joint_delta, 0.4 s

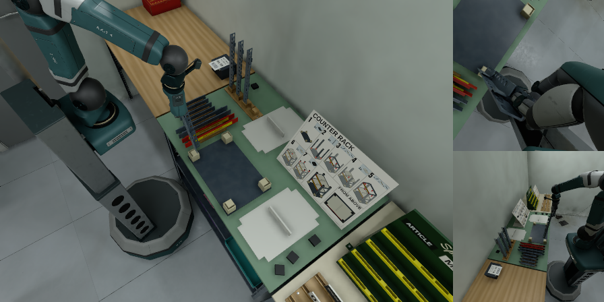R joints 61 -2 121 73 53, 238 -242 1236, 17 68 -71, -38 -62 -68, 0, tips 38 58 114, 21 44 117, 5 41 112. Torso joints 777. Base. Camera -94 -798 1908, 40 37 -84, 68 -73 0

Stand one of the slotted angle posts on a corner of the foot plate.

R525501521483469500t481507497i500499499m500500500 B500500500
